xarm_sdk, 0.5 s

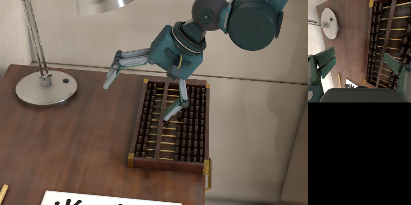R 618 392 74, 38 38 -85, -60 -60 -53, 164. Camera -205 1047 830, 61 -53 -59, -64 -77 4
arm.set_servo_cartesian([618.4, 391.6, 74.3, -147.9, 0.0, -45.0])
arm.set_gripper_position(849)

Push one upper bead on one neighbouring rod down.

arm.set_servo_cartesian([627.0, 441.0, 80.3, -147.2, 0.0, -44.9])
